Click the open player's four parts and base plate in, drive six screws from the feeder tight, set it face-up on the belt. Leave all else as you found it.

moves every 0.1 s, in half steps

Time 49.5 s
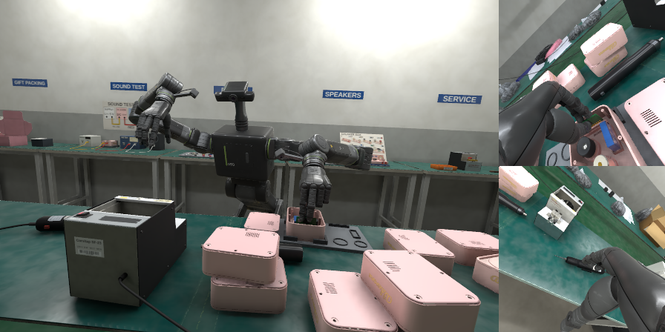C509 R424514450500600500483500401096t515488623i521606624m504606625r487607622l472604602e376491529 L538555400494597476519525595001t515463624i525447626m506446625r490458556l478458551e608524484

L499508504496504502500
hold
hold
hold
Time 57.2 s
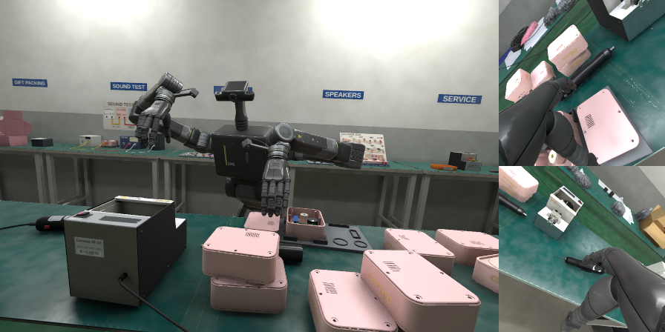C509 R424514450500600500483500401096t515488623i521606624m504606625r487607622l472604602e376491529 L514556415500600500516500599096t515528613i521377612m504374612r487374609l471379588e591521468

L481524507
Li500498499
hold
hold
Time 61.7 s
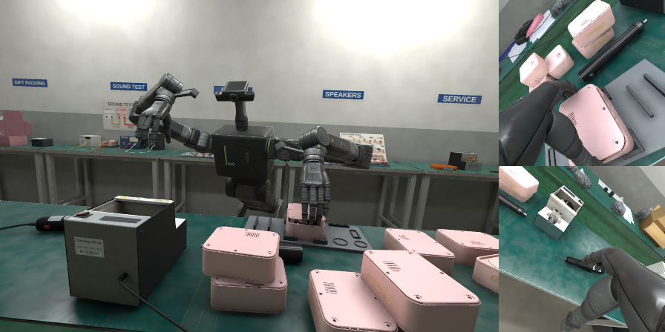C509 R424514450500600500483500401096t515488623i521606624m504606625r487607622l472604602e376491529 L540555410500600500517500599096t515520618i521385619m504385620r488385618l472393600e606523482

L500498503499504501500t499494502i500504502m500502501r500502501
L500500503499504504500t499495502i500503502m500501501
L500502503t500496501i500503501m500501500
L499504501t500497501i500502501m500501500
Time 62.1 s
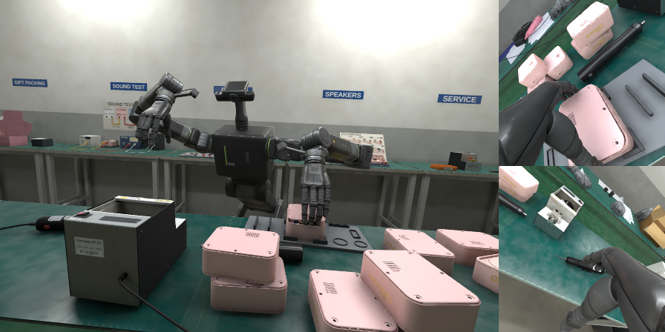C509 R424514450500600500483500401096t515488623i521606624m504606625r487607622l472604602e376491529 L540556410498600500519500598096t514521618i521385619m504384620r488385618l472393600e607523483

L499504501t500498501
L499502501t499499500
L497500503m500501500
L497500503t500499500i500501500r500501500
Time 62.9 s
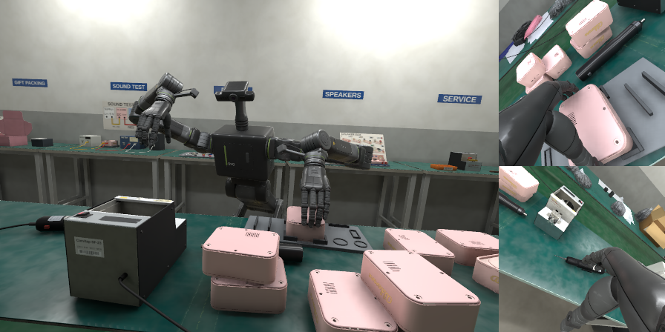C509 R424514450500600500483500401096t515488623i521606624m504606625r487607622l472604602e376491529 L540558410498600500519501598096t515522618i521383618m504383619r488383617l471391599e607523483

Lt500502498i500498498m500497498r500496497l500496497
L499498501t501505496i500497497m500496497r500494495l500491493
Lt499504497r500495496
Lt500503498r500498498
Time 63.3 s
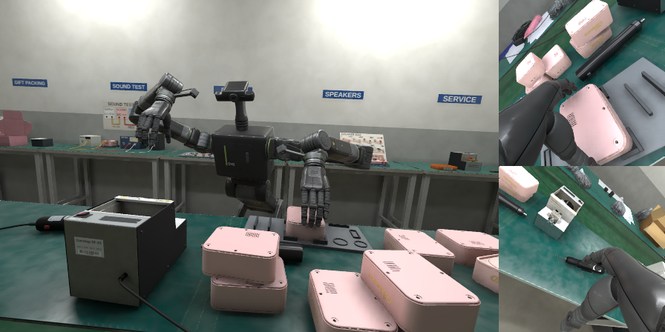C509 R424514450500600500483500401096t515488623i521606624m504606625r487607622l472604602e376491529 L540558410498600500519501598096t515526615i521380615m504379616r487379613l471385594e607524483

hold
L500492503m500501500
L500482503
L497470503500500497500
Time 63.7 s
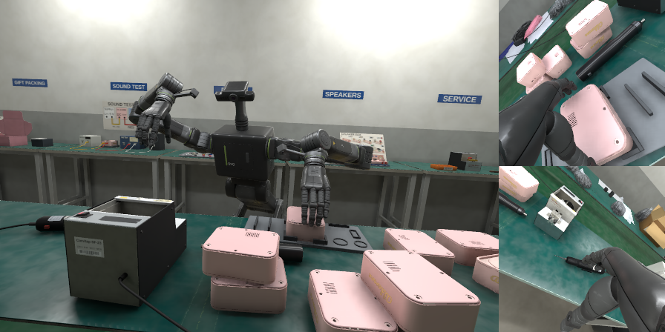C509 R424514450500600500483500401096t515488623i521606624m504606625r487607622l472604602e376491529 L540557410498600500519500598096t514527614i521379614m504378615r487378612l472383592e607523483

L495460503501498496500
L495464503501496496500
hold
L500494503
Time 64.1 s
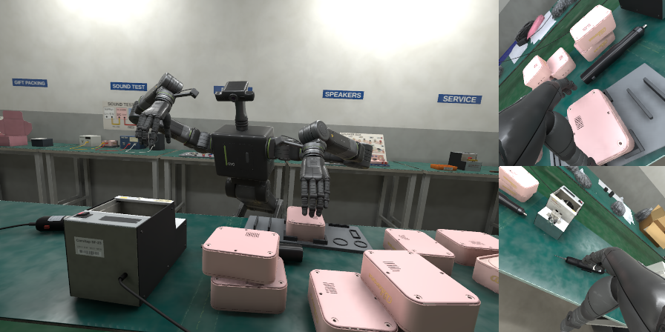C509 R424514450500600500483500401096t515488623i521606624m504606625r487607622l472604602e376491529 L540551410500600501517499599096t514527614i521379614m504379615r487378612l472383592e605522481

hold
hold
L499496501t501500500
Lt516490505i501497498m500498500
Lt547463505i502490494m500491499r499496498l499498499
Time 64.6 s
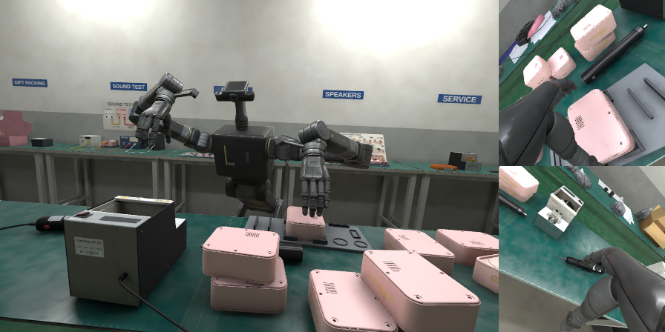C509 R424514450500600500483500401096t515488623i521606624m504606625r487607622l472604602e376491529 L540551410500600501517499599096t518526615i521378614m504378615r487378612l472383592e605522481

Lt563432491i504486491m500478494r498488494l496498498
Lt549409470i504487490m500473488r496484491l492496496
Lt506407458i503491492m500481490r496485490l490496494
Lt478432464i502491491r497491493
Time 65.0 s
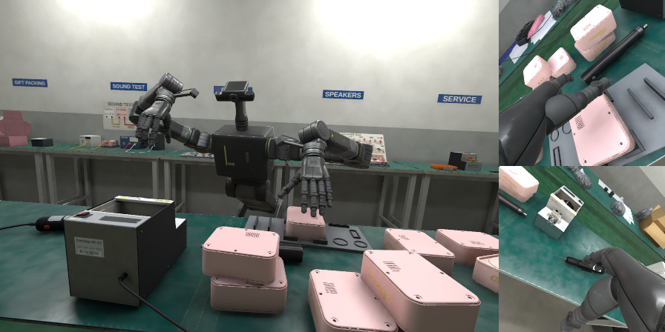C509 R424514450500600500483500401096t515488623i521606624m504606625r487607622l472604602e376491529 L540551410500600501517499599061t585433591i526363603m504351605r484362603l464379588e605522481

Lt477467484i501495495m500497498
Lt487493499i497507508m500505505l498499498
Lt494512511i491538526m499543522r500519513l500507506
Lt486527514i491571529m500590508r504571516l505542517
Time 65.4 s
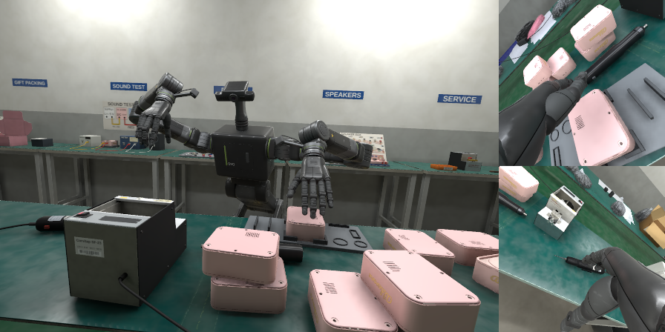C509 R424514450500600500483500401096t515488623i521606624m504606625r487607622l472604602e376491529 L540551410500600501517499599015t559407583i520380617m503374621r483369609l461385594e605522481

Lt475539508i495579516m502596470r507597483l513573497
Lt467542496i499559501m503562450r507577455l515570468
Lt475528493r504533455l505540458
Lt485517493l504510471
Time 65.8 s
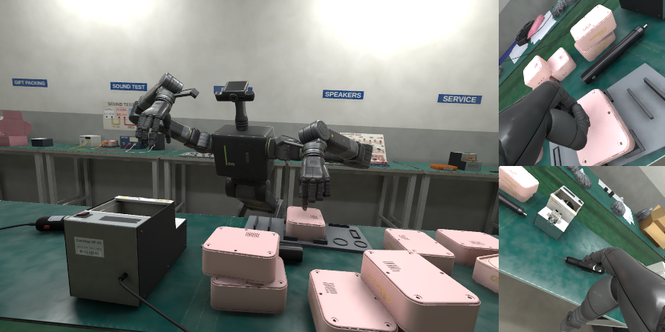C509 R424514450500600500483500401096t515488623i521606624m504606625r487607622l472604602e376491529 L540551410500600501517499599000t528449585i517449625m506456578r490460575l474461572e605522481

Lt494504495i500503499m500501496r500501493l504501492
L499498501t498502498r500500495l502500495
L503508500t499502499i500501500l501499497
L504516498497500500500i500501500
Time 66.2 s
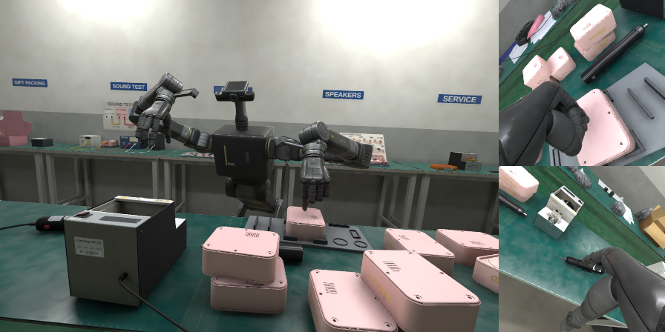C509 R424514450500600500483500401096t515488623i521606624m504606625r487607622l472604602e376491529 L540552410500600501517499599000t522454581i517452625m506457575r490460567l478462561e606522481

L504520498t499502500
L500518500
L499516501
L499520504i500499500
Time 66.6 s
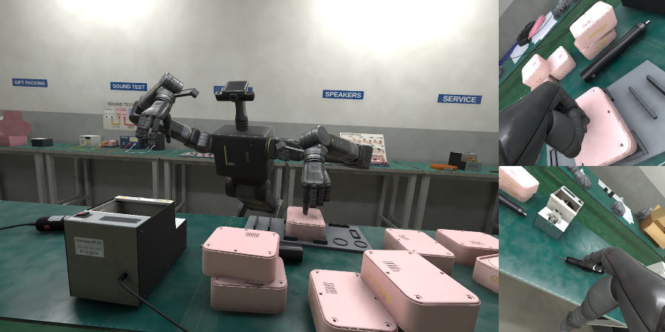C509 R424514450500600500483500401096t515488623i521606624m504606625r487607622l472604602e376491529 L541555409500600498517502599000t521456580i517454624m506457574r490460566l478461560e606523482

L499528504e501500501
L499534504
L499534504
L499530507i499497501
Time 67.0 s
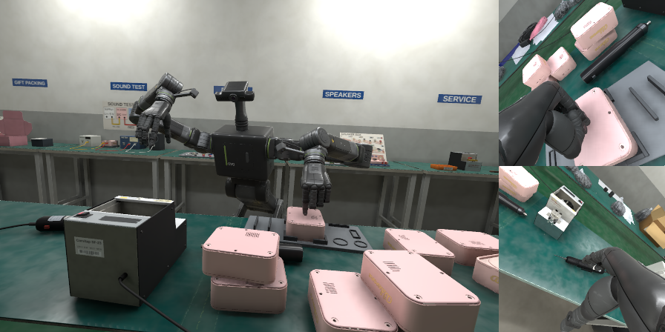C509 R424514451500600500483500401096t515488623i521606624m504606625r487607622l472604602e376491529 L541555408499600497517503599000t521457581i518457623m506457574r490460566l478461560e607523482

L499520507i499496502
L499508507i499495502
L499492507
L499478507i499493502
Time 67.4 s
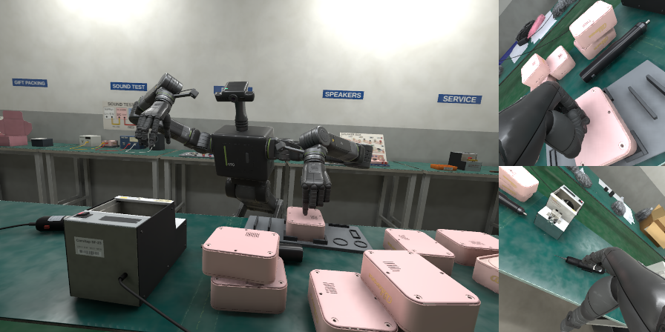C509 R424515450500600500483500401096t515488623i521606624m504606625r487607622l472604602e376491529 L541555409500600499517501599000t521456581i518454624m506457574r490460566l478461560e606523482

L500468506
L499466504i500499500
L499478504i499500500
Li500499500
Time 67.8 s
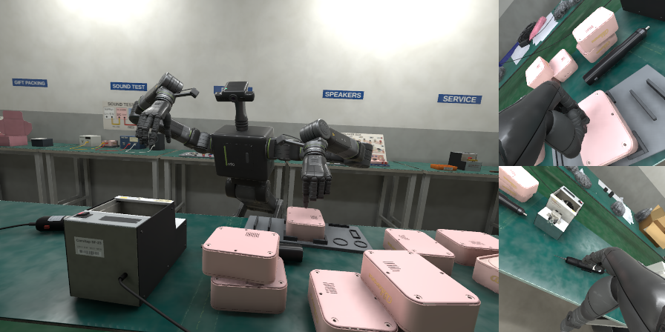C509 R424514450500600500483500401096t515488623i521606624m504606625r487607622l472604602e376491529 L541550409500600499517501599000t521456580i517453624m506457574r490460566l478461560e606521481

hold
Li500499500
hold
L500498503i500498501
L502498504i500498501 B502499500
L505498507 B504498501
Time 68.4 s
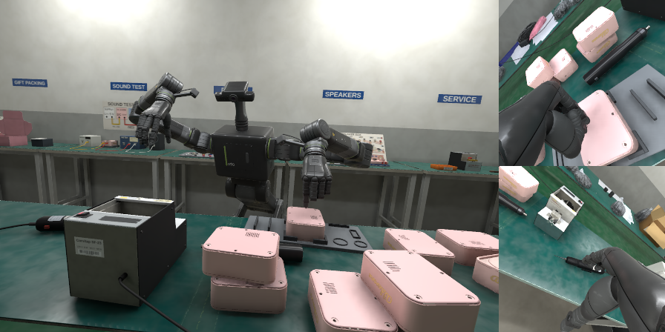C509 R424514450500600500483500401096t515488623i521606624m504606625r487607622l472604602e376491529 L541550409500600499517501599000t521456580i518453624m506457574r490460566l478461560e606521481

L505498510 B506496502
L508498512 B508495503
L511496515 B510493503
L512496516500502500500 B512493503
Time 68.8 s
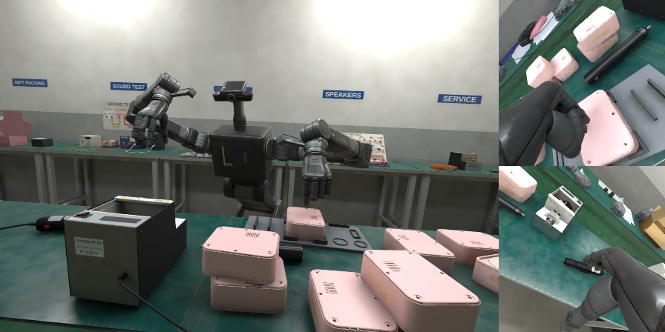C509 R422514448500600500484500401096t515488623i521606624m504606625r487607622l472604602e373491526 L541550409500600499516501599000t521456580i518453624m506457574r490460566l478461560e605522482

L514498518 B512492503
L515498519500502500500 B513492503
L517498520 B513492504
L515496519500502500500 B514492504
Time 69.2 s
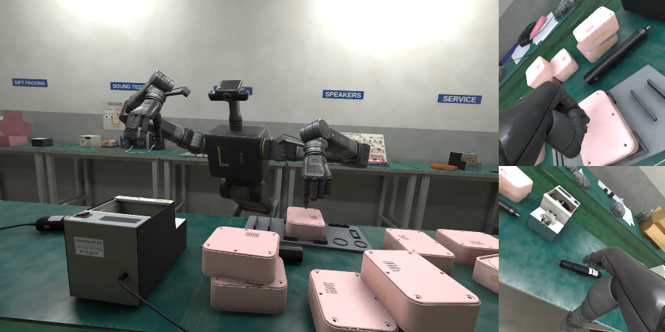C509 R418514443500600500485500401096t515488623i521606624m504606625r487607622l472604602e369491521 L541550409500600499517501599000t521456580i518453624m506457574r490460566l478461560e604522483

L515498519 B514491504
L514498518500502500500 B513491503
L512498516 B512492503
L512496516 B510494503
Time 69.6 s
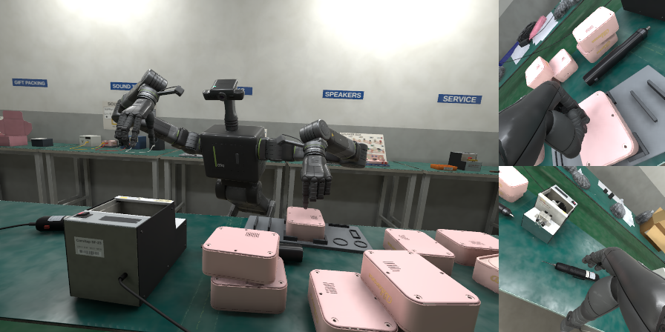C509 R414515438500600500486500401096t515488623i521606624m504606625r487607622l472604602e364491516 L540550409500600500517500599000t521456580i518453624m506457574r490460566l478461560e602522484

L512496516500502500500 B509494503
L511498512 B507495502
L506498508 B506496501
L500498506 B504498501
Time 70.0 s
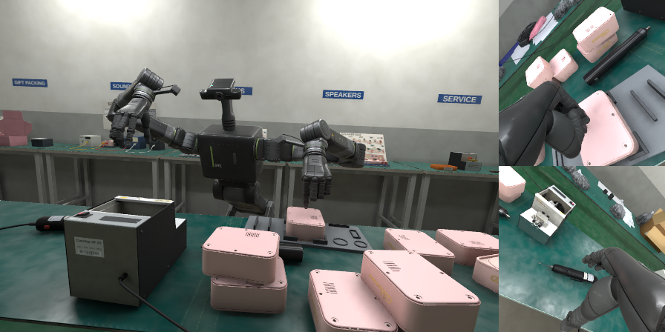C509 R412514435500600500487500401096t515488623i521606624m504606625r487607622l472604602e361491512 L540550409500600500517500599000t521456580i518453624m506457574r490460566l478461560e601522485

hold
hold
hold
L500496503
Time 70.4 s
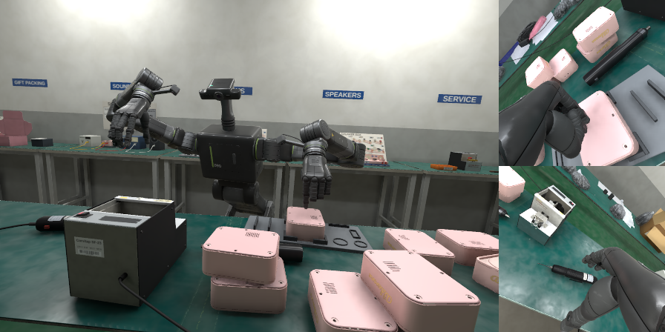C509 R412514434500600500487500401096t515488623i521606624m504606625r487607622l472604602e361491512 L541550409500600500517500599000t521456580i518453624m506457574r490460566l478461560e601522485

hold
hold
Lt500500502i499495501
Lt497504521i497473504m500496512r500500505l500500501
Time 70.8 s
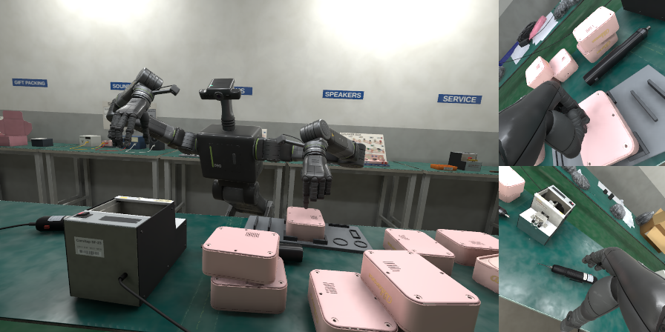C509 R412514434500600500487500401096t515488623i521606624m504606625r487607622l472604602e361491512 L541550409500600500517500599000t521456581i518452625m506457574r490460566l478461560e601522485

Lt496526539i499445499m498473534r498492526l500500517
Lt496557536i503427486m498435538r497454548l497481540
Lt496573508i506440478m498422520r495420535l493438539
Lt497556490i505468481m500443501r497422513l490417509
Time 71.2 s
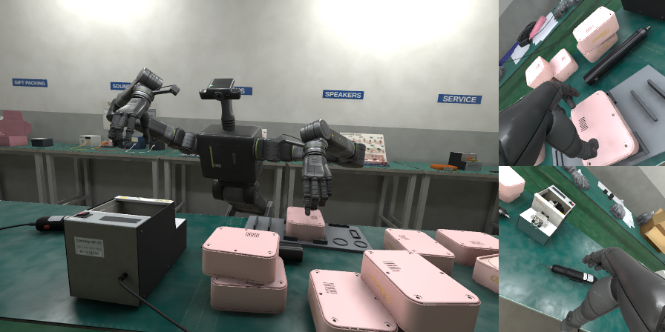C509 R412514434500600500487500401096t515488623i521606624m504606625r487607622l472604602e361491512 L541550409500600500517500599096t516506623i519383617m503400616r484421615l474442601e601522485

Lt498530484i502488490m501471493r503451491l494434485
Lt500509492m500489496r502481491l499469479
Lt501503496r502493495
R496502499t500505501i500495501m500494500r500494500l500496502 L498506506t501497503i500502502m500501501r501502502l502501501
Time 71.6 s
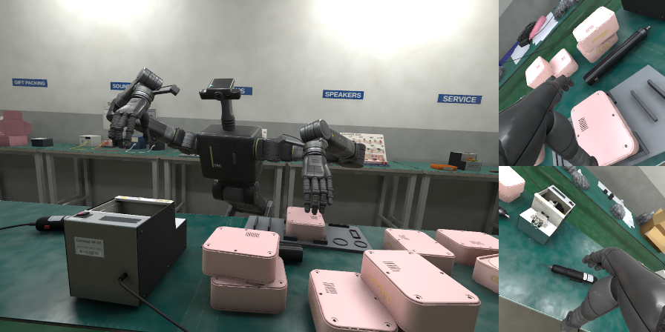C509 R412514434500600500487500401096t515488623i521606624m504606625r487607622l472604602e361491512 L541550409500600500517500599096t515536607i521371607m504370609r487371605l469376585e601522485

R491512492500496497500t500511501i500489501m500489500r500489500l500492504 L495522509t500494504i500503502m500502501
R482524484500494494500t500511501i500488501m500488500r500488500l500492504 L494538510t500499501m500502502r500501501l501502502
R474532475499494492500t500512500i500488500m500488500r500488500 L496544507t500497503i500503502m500502502r500502502l501502502
R470538471499492492500t500508500i500494500m500493500r500494500l501495502 L499540504t500496503i500503502m500501501r500503503l501502503
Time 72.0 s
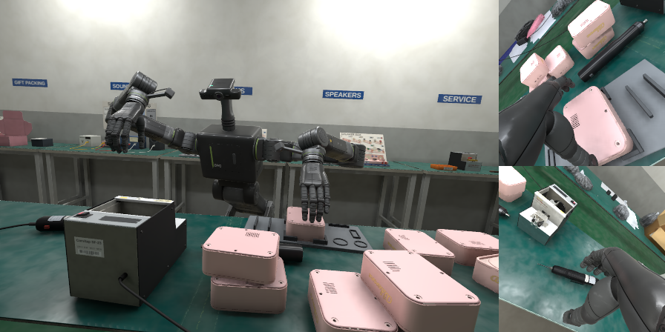C509 R410518432502600500490500401081t515499624i521594626m504595625r488595622l472597606e359495512 L540556410500600500517500599096t515532610i521374609m504372610r488373608l471379588e602523487

R470542468498492490500i500498500m500499500r500494500l501493503 L500532503t499500500i500500501m500502502r500502502l500500501
R468542466499492489500i500499500m500498500r500498500l500493502 L499522501t500496503i500505505m500507506r500506504l501504504
R467542468499490489500t500502500m500499500r500496500 L499512501t500492505i500510508m500512509r500510507l501509508
R468542466499490489500t500508500i500496500m500497500 L499504501t500492506i500513509m500513509r500511508l501510508
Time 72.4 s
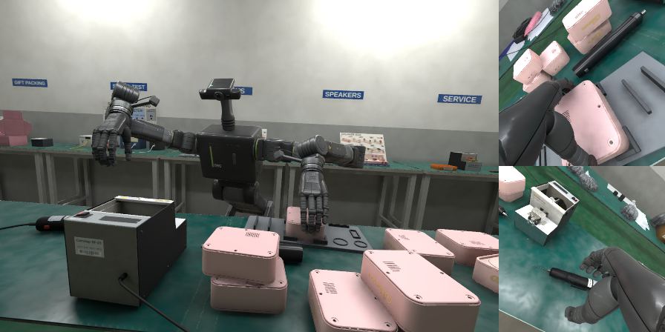C509 R404527425509600500495501400069t515505624i521589626m504590625r488588622l472589609e357503511 L540562410500600500517500599096t515530612i521377613m504377615r488378612l471382591e602524488

R468544466498490490500t500502500i500499500r500498500 Lt500497502i500501500m500499498r500502502l500502502
R470544465499492492500t500503500i500499500e498526493
R468544466499492492500t500508500i500495500m500496500e499528492 Lt500495502i500502500m500498497r500502501
R468542466501492490500t500499500i500498500m500497500e502532489 L500500503t500491504i500506503m500504502r500502501l500503503
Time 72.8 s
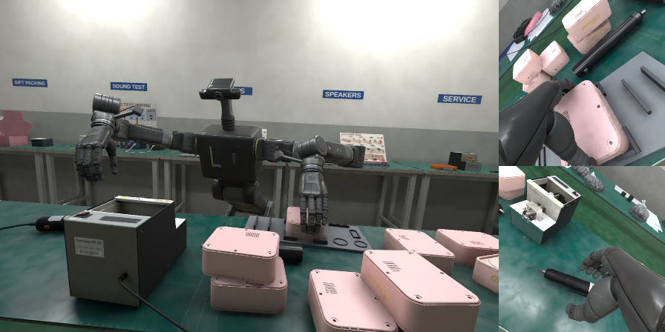C509 R397537417517599501503501400061t515511624i521586626m504587625r488586622l472588609e356509510 L540562410500600500517500599096t515527615i521380615m504379616r488382615l471386595e602524488

R468544466499490489500m500498500e505536483 Li500507504
R470544465498490490500 L499498501i500507504r500504501
R470542465498492490500 L500496503t499492503i500508503
R471540469499492492500 L500490503t499491504i500508504
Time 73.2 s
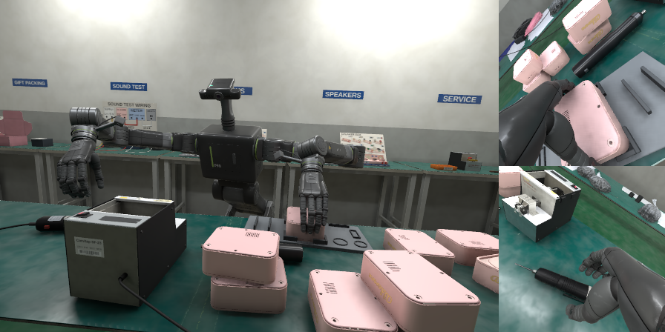C509 R391546409524597503510500400061t515509624i521585626m504585625r488586622l472588609e357516506 L540562410500600499517501599096t515524616i521381616m504382618r487383615l471389598e602524488

R473534473499494492500 L500482503t499491504i500508504m500503501r500503501
R479528479500494494500 L499472501i500509504m500504501
R482522484500496494500 L499466501t498491503i500510504
R491512492 L500470503t498490504i500511505
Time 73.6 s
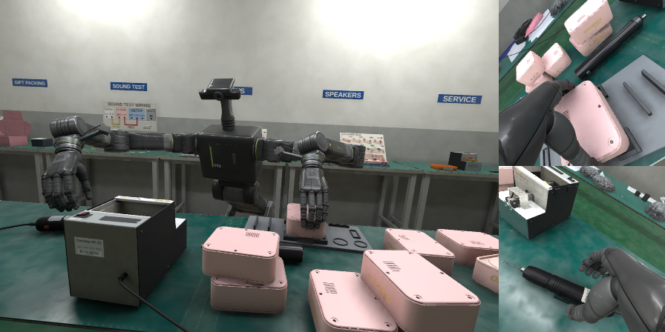C509 R387552404528596504514500401061t515509624i521585626m504585625r488586622l472588609e360521502 L540559410500600500517500599096t516523617i521381616m504382618r488382615l471389598e602524487

R494506498 L500482503
Lt498489504i500512505m501505502r501504502
L499496501
Lt499487505i499513505m501506502
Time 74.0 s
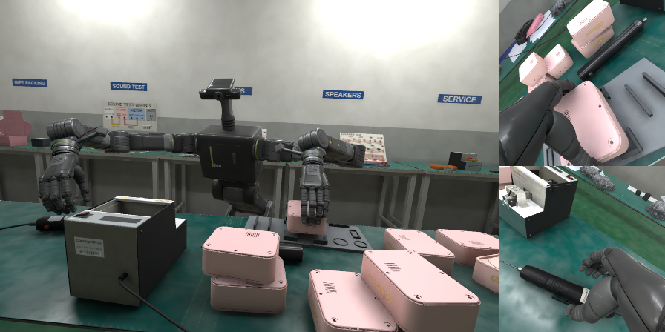C509 R386554403529596504514500401061t515509624i521585626m504585625r488586622l472588609e360522502 L540557410500600500517500599096t515522617i521382617m504383618r488382615l471389598e602523487

R500500503t500501500r500499500l500499500 L499490501t499486505i499513505r500505502
R500514503500498500500i500499500m500499500 L499466501
R497532503 L496434502t499483505i499514505r500506502
R497542503r500499500 L486408504500506500500
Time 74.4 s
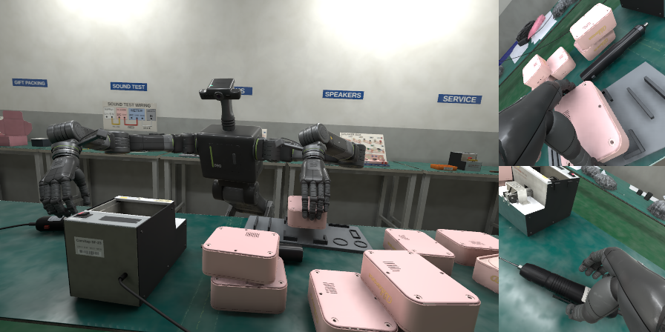C509 R387557403529596505515500401060t515509624i521584626m504585625r488586622l472587609e360523502 L540551410500600500517500599096t515522617i521382617m504383618r488383616l471389598e601523486

R497544503t500502500i500498500m500498500r500497500l500498500 L473400503500514500500t499482506i499516506m500507502
R500536503t500504500m500499500 L453424504500526500500
R500526503t500502500m500498500l500497500 L438456504500534500500t498481506i500517506m500508502e475484459
R500516503t500502500m500499500r500497500l500497500 L431482506501540501500t498479506i500517506
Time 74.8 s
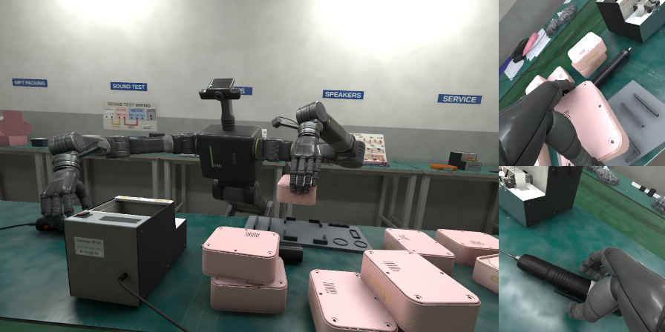C509 R387565403529596505515500401056t515512624i521583626m504583625r488583622l472585609e360527502 L532536410500600500532500595096t516522617i521382617m504383619r488383616l471389598e597520478

R499508501t500506500i500496500m500497500r500495500l500495500 L429490504501540501500
Rt500504500i500495500m500495500 L429498504501540501500
R500498503t500504500i500495500m500495500r500495500l500495500 L429496504499540501500
Rt500504500i500495500m500495500r500496500 L429496504499538501500t497480506i499518506
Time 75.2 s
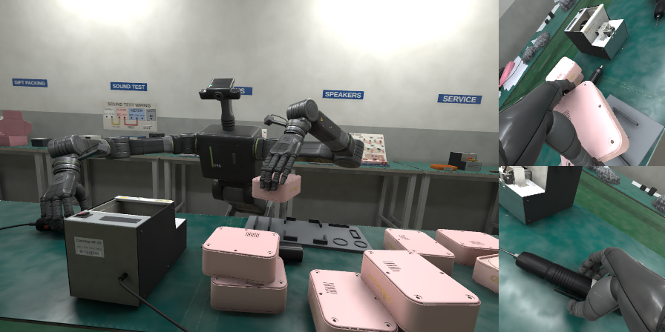C509 R387566403529596505515500401047t515516624i521578626m504579625r488578622l472579609e360528502 L518536411499600501558500582096t516522617i521382617m504383619r488383616l471389598e591519470

Rt500501500i500499500m500499500r500495500l500496500 L428496506499540501500
Rt500506499i500496499m500499499r500499500l500497500 L428498506501540501500
Rt500512498i500494499m500498499r500498500 L429496504501540501500e459498458
Rt501516497i500492499m500496499r500497499e501496499 L429496504501538501500e455494460
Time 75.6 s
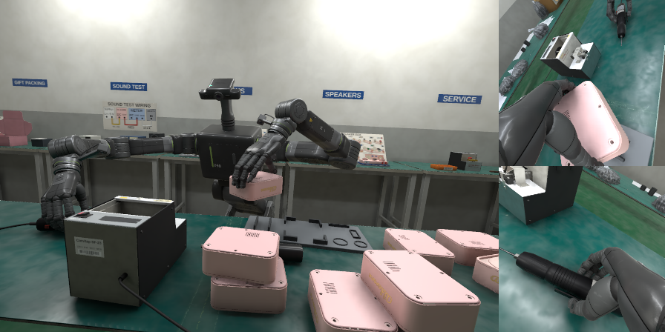C509 R387566403529596505515500401042t515519624i521576625m504577625r488576622l472575609e360528502 L503536411499600502578500562096t515522617i521383617m504383619r488383616l471389598e584519462

L431496506499538501500t497481506m501508502r501506502
R499496501t501516497i500491499m500495500l501497500 L430494507500538503500
L431496506500538503500
R500494503l500497500 L429496504500540500500
